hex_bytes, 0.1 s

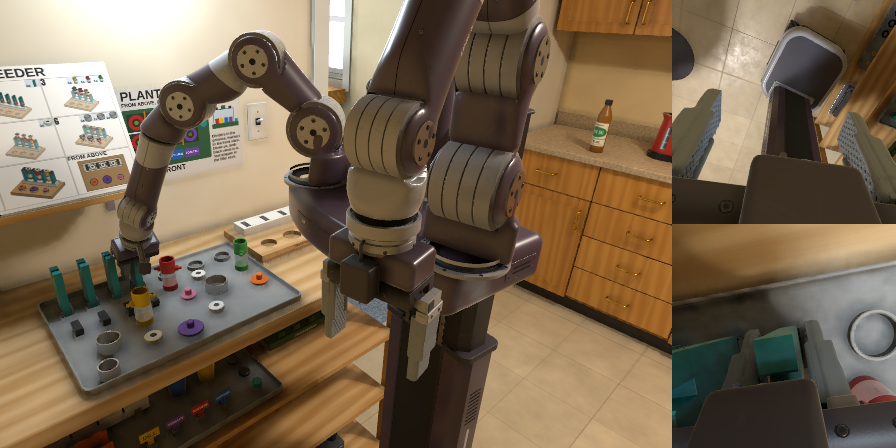R -483 607 992, -31 89 35, 74 0 67, 33. L 50 324 396, 0 100 0, -79 0 61, 94. Base. Camera 1538, 1 42 91, 100 -3 0

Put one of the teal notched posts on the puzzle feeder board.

80C7FB7FE800800800A6A800800800800800800000800800800
